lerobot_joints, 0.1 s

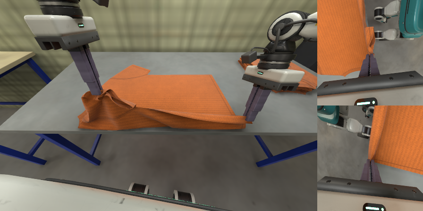R joints -47 147 36 90 -43 89 -67, 410 -276 873, -37 -5 -93, 92 11 -37, 4. L joints 151 41 -132 105 -41 91 -37, 360 227 979, -17 -3 -99, -98 -13 17, 3. Torso joints 216. Base. Head 8 49. Camera 147 11 1183, 65 9 -75, 14 -99 0
{"right_j1.pos": -46.9, "right_j2.pos": 147.2, "right_j3.pos": 36.4, "right_j4.pos": 89.7, "right_j5.pos": -43.1, "right_j6.pos": 88.8, "right_j7.pos": -66.7, "right_grip.pos": 3, "left_j1.pos": 150.5, "left_j2.pos": 41.5, "left_j3.pos": -132.3, "left_j4.pos": 105.1, "left_j5.pos": -41.1, "left_j6.pos": 91.3, "left_j7.pos": -37.5, "left_grip.pos": 3, "t1.pos": 216.3, "forward.pos": 0.0, "left.pos": 0.0, "turn_left.pos": 0.0, "pan.pos": 8.2, "tilt.pos": 48.6}

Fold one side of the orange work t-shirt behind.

{"right_j1.pos": -46.9, "right_j2.pos": 147.2, "right_j3.pos": 36.3, "right_j4.pos": 89.7, "right_j5.pos": -43.1, "right_j6.pos": 88.8, "right_j7.pos": -66.7, "right_grip.pos": 4, "left_j1.pos": 150.6, "left_j2.pos": 41.5, "left_j3.pos": -132.3, "left_j4.pos": 105.1, "left_j5.pos": -41.1, "left_j6.pos": 91.3, "left_j7.pos": -37.4, "left_grip.pos": 3, "t1.pos": 216.3, "forward.pos": 0.2, "left.pos": 0.1, "turn_left.pos": 0.0, "pan.pos": 8.6, "tilt.pos": 48.7}
